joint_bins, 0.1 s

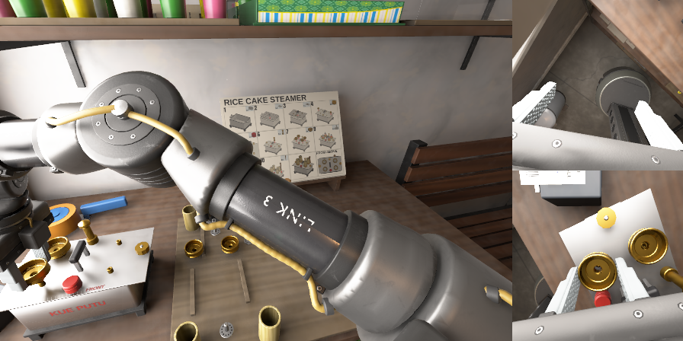R joints 115 -22 -116 50 -66 38 -69, 582 134 160, 9 14 -99, 85 -53 0, 49. L joints -9 135 30 126 -72 44 155, 361 396 281, 0 0 -100, 10 -99 0, 110. Torso joints 604. Base. Head -34 32. Camera 124 -50 542, 70 -48 -53, -56 -83 0

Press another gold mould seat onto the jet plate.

127 129 129 129 128 126 129 90 128 128 128 128 128 128 128 255 128 128 128 128 128 128
